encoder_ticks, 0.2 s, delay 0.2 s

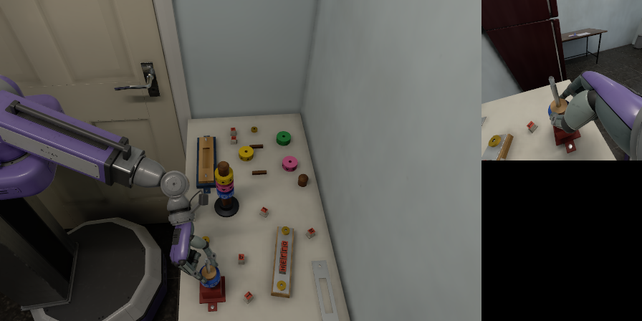R joints 25 74 29 -60 -56 147, 548 -387 121, 56 -44 -70, -62 -79 0, 12, tips 17 24 122, 15 70 123, 7 32 73, -8 29 66, -17 31 59. Torso joints 710. Base. Camera 590 -755 982, 8 63 -77, 99 -15 -2
2330,2891,29,1369,1408,3718,12,17,24,122,15,70,123,7,32,73,-8,29,66,-17,31,59,710,0,0,2048

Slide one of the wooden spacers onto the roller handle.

2329,2890,29,1369,1408,3719,14,17,23,122,15,71,123,7,32,73,-9,29,66,-16,31,59,710,0,0,2048
